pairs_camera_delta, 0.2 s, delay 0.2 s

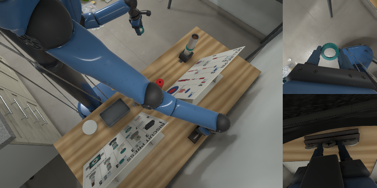R 337 185 801, 6 30 95, -71 68 -17, 49. L -10 -459 1020, 23 26 94, -19 96 -22, 55. Base. Camera 842, 2 -37 -93

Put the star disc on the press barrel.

R: position x=+0 y=-1 z=-4 grip=-12 | L: position x=+0 y=+0 z=+0 grip=-6 | base forward=+0 left=+0 turn_left=+0.0
